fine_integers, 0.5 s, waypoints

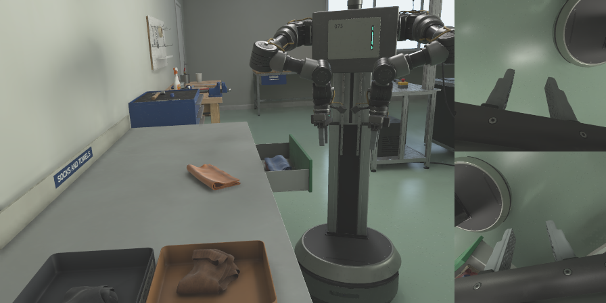R 398 -100 918, 7 6 -100, 98 -16 6, 45. L 430 89 918, 4 -8 -100, -98 17 -6, 45. Base. Camera 1939 6 1321, -91 -31 -27, -31 95 -5
39780,-9963,91810,23914,20323,1393,4538,43035,8930,91817,20043,-23926,1372,4535,0,0,0

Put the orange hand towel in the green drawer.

39784,-9992,91800,23919,20331,1394,4538,43121,8785,91862,20044,-23931,1365,4535,7409,-1119,-3126
